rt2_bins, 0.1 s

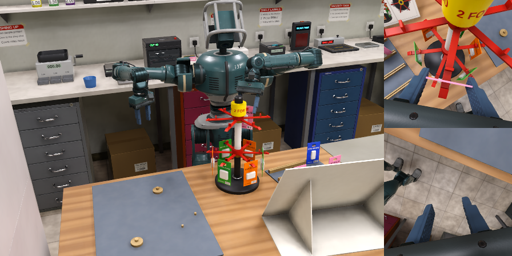R 379 -422 248, -1 1 -100, 70 -72 -1, 46. L 476 26 303, 45 -27 -85, -52 -85 -1, 62. Base. Camera 1918 -321 907, -90 7 -42, 9 100 -3

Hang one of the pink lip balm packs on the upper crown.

0 128 128 128 128 128 128 148 126 123 128 128 127 141 116 128 128 128
